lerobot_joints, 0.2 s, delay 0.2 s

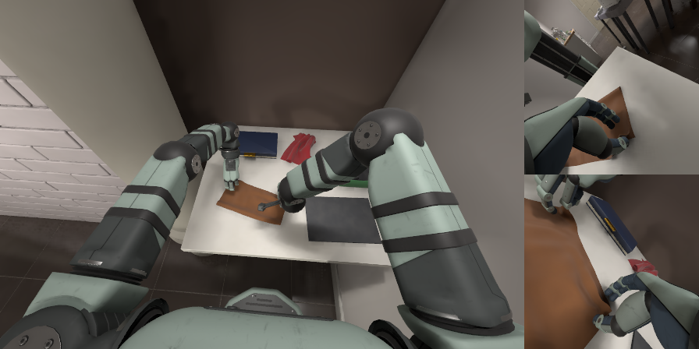R joints 111 -8 31 106 35 29 15, 484 -36 19, -1 0 -100, 100 5 -1, 33, tips 13 17 104, 20 63 105, 6 62 105, -8 34 56. L joints 90 -2 5 36 -17 -86 -152, 538 159 24, 8 1 -100, 99 13 8, 24, tips 13 -21 104, 20 -58 106, 5 -58 106, -8 -33 56. Torso joints 787. Base. Head 5 54. Camera 129 6 670, 58 5 -82, 8 -100 0
{"right_j1.pos": 111.1, "right_j2.pos": -8.0, "right_j3.pos": 31.5, "right_j4.pos": 105.6, "right_j5.pos": 35.2, "right_j6.pos": 29.0, "right_j7.pos": 14.7, "right_grip.pos": 41, "right_thumb_x.pos": 12.6, "right_thumb_y.pos": 16.5, "right_thumb_z.pos": 104.2, "right_index_x.pos": 19.7, "right_index_y.pos": 62.6, "right_index_z.pos": 105.4, "right_middle_x.pos": 5.5, "right_middle_y.pos": 62.5, "right_middle_z.pos": 105.2, "right_ring_x.pos": -8.3, "right_ring_y.pos": 34.2, "right_ring_z.pos": 55.7, "left_j1.pos": 90.3, "left_j2.pos": -2.0, "left_j3.pos": 4.8, "left_j4.pos": 35.5, "left_j5.pos": -17.3, "left_j6.pos": -86.2, "left_j7.pos": -152.3, "left_grip.pos": 30, "left_thumb_x.pos": 13.0, "left_thumb_y.pos": -21.1, "left_thumb_z.pos": 104.5, "left_index_x.pos": 20.2, "left_index_y.pos": -58.0, "left_index_z.pos": 105.7, "left_middle_x.pos": 5.2, "left_middle_y.pos": -58.1, "left_middle_z.pos": 105.5, "left_ring_x.pos": -8.4, "left_ring_y.pos": -33.4, "left_ring_z.pos": 55.7, "t1.pos": 787.4, "forward.pos": 0.0, "left.pos": 0.0, "turn_left.pos": 0.0, "pan.pos": 4.6, "tilt.pos": 54.4}

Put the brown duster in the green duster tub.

{"right_j1.pos": 112.6, "right_j2.pos": -7.1, "right_j3.pos": 31.2, "right_j4.pos": 104.8, "right_j5.pos": 33.1, "right_j6.pos": 27.3, "right_j7.pos": 11.5, "right_grip.pos": 44, "right_thumb_x.pos": 12.7, "right_thumb_y.pos": 15.3, "right_thumb_z.pos": 104.1, "right_index_x.pos": 19.7, "right_index_y.pos": 63.7, "right_index_z.pos": 105.4, "right_middle_x.pos": 5.5, "right_middle_y.pos": 63.6, "right_middle_z.pos": 105.2, "right_ring_x.pos": -8.3, "right_ring_y.pos": 34.2, "right_ring_z.pos": 55.2, "left_j1.pos": 93.8, "left_j2.pos": -1.6, "left_j3.pos": 4.2, "left_j4.pos": 39.6, "left_j5.pos": -17.6, "left_j6.pos": -82.3, "left_j7.pos": -150.0, "left_grip.pos": 30, "left_thumb_x.pos": 13.0, "left_thumb_y.pos": -20.5, "left_thumb_z.pos": 104.5, "left_index_x.pos": 19.8, "left_index_y.pos": -58.7, "left_index_z.pos": 105.0, "left_middle_x.pos": 5.5, "left_middle_y.pos": -58.6, "left_middle_z.pos": 105.3, "left_ring_x.pos": -8.4, "left_ring_y.pos": -33.3, "left_ring_z.pos": 55.3, "t1.pos": 787.4, "forward.pos": 0.0, "left.pos": 0.2, "turn_left.pos": 0.0, "pan.pos": 4.6, "tilt.pos": 54.4}
